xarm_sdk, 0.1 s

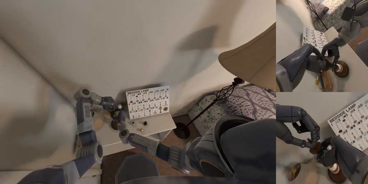R 482 97 225, 59 69 -42, 76 -65 0, 31, tips 16 26 124, 25 72 125, 7 73 126, -10 43 56, -22 42 51. L 478 97 290, -1 -1 -100, -7 100 -1, 0, tips 18 -39 121, 18 -48 121, 10 -58 123, -10 -43 56, -22 -41 51. Base. Camera 108 -17 902, 62 -15 -77, -23 -97 0
right.set_servo_cartesian([482.2, 97.0, 224.8, -179.8, -65.2, 49.5])
right.set_gripper_position(279)
right.move_thumb(16.1, 25.7, 123.8)
right.move_index(24.7, 71.6, 125.3)
right.move_middle(6.8, 72.8, 125.7)
right.move_ring(-9.9, 42.6, 55.8)
right.move_little(-21.7, 41.7, 51.0)
left.set_servo_cartesian([477.6, 96.7, 289.7, -179.6, -0.5, -176.1])
left.set_gripper_position(0)
left.move_thumb(17.7, -39.3, 121.1)
left.move_index(18.5, -48.5, 120.7)
left.move_middle(10.1, -57.9, 123.3)
left.move_ring(-9.8, -42.6, 55.6)
left.move_little(-21.8, -41.3, 50.7)
base.move(0.0, 0.0, 0.0)

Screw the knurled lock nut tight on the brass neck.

right.set_servo_cartesian([477.6, 96.3, 223.0, -179.7, -65.0, 49.6])
right.set_gripper_position(146)
right.move_thumb(15.0, 43.4, 118.8)
right.move_index(21.7, 56.3, 121.3)
right.move_middle(5.8, 58.5, 120.6)
right.move_ring(-10.2, 42.4, 55.8)
right.move_little(-21.2, 41.3, 51.1)
left.set_servo_cartesian([482.2, 98.7, 290.4, -179.9, -0.1, -175.6])
left.move_thumb(20.6, -71.1, 104.1)
left.move_index(19.6, -36.8, 115.8)
left.move_middle(4.9, -39.4, 114.6)
left.move_ring(-9.9, -42.8, 55.3)
left.move_little(-21.4, -41.3, 50.8)
base.move(0.2, -0.1, 0.0)
